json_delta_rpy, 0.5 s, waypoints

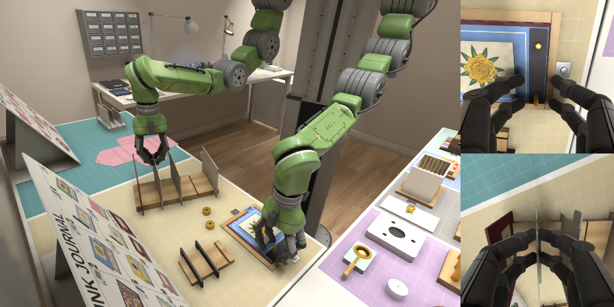R 549 -337 110, 0 0 -100, -80 60 0, 0, tips 18 -6 146, 18 7 146, -18 7 146, -18 -6 146. L 589 94 25, 0 0 -100, 28 96 0, 33, tips 18 25 147, 18 -24 146, -18 -25 146, -18 25 147. Base. Camera 1017 189 518, -76 -42 -49, -51 86 5

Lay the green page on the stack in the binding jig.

{"right": {"position": {"x": 9.0, "y": 14.3, "z": 31.8}, "rotation": {"roll": 1.7, "pitch": -0.8, "yaw": -1.0}, "thumb": {"thumb_x": 0.0, "thumb_y": 12.1, "thumb_z": -6.3}, "index": {"index_x": 0.0, "index_y": -17.9, "index_z": -9.4}, "middle": {"middle_x": 0.0, "middle_y": -18.0, "middle_z": -9.4}, "ring": {"ring_x": 0.0, "ring_y": 17.0, "ring_z": -9.2}}, "left": {"position": {"x": -4.9, "y": 3.0, "z": 45.0}, "rotation": {"roll": -2.6, "pitch": -0.2, "yaw": 0.8}, "grip": 0.50, "thumb": {"thumb_x": 0.0, "thumb_y": 16.6, "thumb_z": 0.0}, "index": {"index_x": 0.0, "index_y": -16.8, "index_z": 0.1}, "middle": {"middle_x": 0.0, "middle_y": -16.3, "middle_z": 0.1}, "ring": {"ring_x": 0.0, "ring_y": 16.5, "ring_z": 0.1}}}
